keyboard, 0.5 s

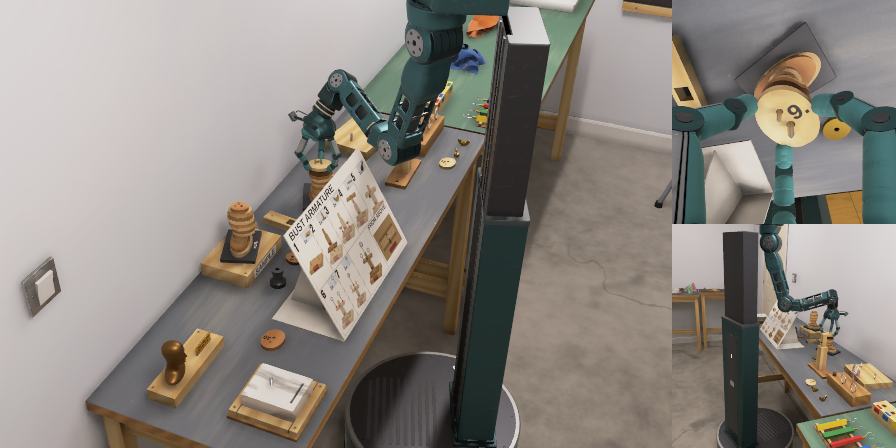R -42 1284 2074, 0 100 -1, 91 0 41, 53, tips 0 -35 152, 31 18 152, -30 17 152. Base. Camera 1409, 0 58 81, 100 0 0

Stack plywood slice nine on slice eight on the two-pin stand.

> f13 x13 thumb 0 -10 3 index 14 8 6 middle -14 3 3
